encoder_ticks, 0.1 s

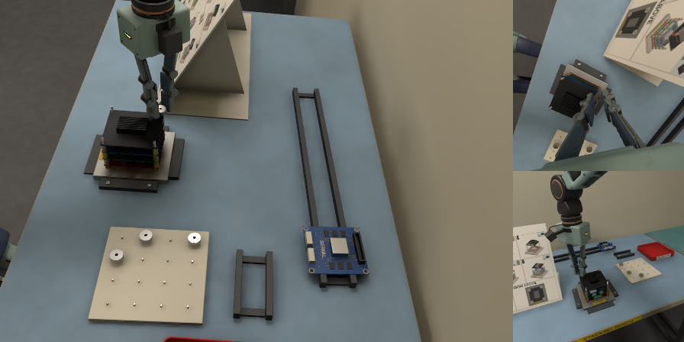R joints 0 19 28 100 -10 63 -101, 462 183 102, 0 0 -100, 73 68 0, 18. Torso joints 225. Base. Camera 585 -499 675, 6 68 -73, 100 1 9
2043,2270,2365,3181,1933,2768,894,18,225,0,0,2048

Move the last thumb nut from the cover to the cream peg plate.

2087,2279,2422,3176,1910,2776,605,9,225,0,0,2048
